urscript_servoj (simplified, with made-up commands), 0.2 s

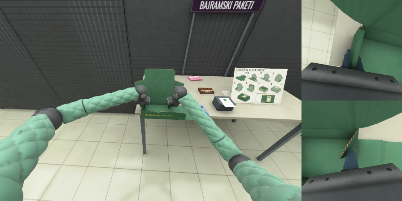R joints 30 29 -27 109 30 -95 26, 813 -226 48, 44 6 -90, 13 -99 0, 0. L joints 68 27 -81 95 53 -80 61, 842 4 24, 33 -5 -94, -13 -99 0, 9. Torso joints 652. Base. Camera 148 -7 643, 78 -6 -63, -7 -100 0
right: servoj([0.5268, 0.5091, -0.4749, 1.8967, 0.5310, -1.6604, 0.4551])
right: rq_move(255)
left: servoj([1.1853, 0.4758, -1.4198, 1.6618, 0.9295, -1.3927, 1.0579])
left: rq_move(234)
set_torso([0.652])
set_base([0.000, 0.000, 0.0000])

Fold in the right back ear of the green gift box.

right: servoj([0.4941, 0.5962, -0.4397, 1.9095, 0.6745, -1.5506, 0.2441])
left: servoj([1.1796, 0.4775, -1.4242, 1.6632, 0.9146, -1.3810, 1.0610])
left: rq_move(244)
set_base([0.000, 0.000, 0.0003])
